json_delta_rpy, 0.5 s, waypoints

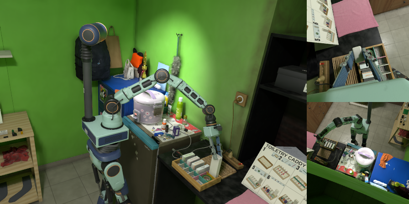R 482 -523 125, -3 -49 -87, -100 1 3, 33. Base. Camera -550 -1229 920, 55 75 -38, 82 -56 8

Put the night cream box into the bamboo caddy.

{"arm": {"position": {"x": -0.5, "y": 0.2, "z": -1.1}, "rotation": {"roll": 0.1, "pitch": 0.1, "yaw": 0.0}, "grip": 0.35}, "base": {"forward": 0.0, "left": 0.3, "turn_left": 0.0}}
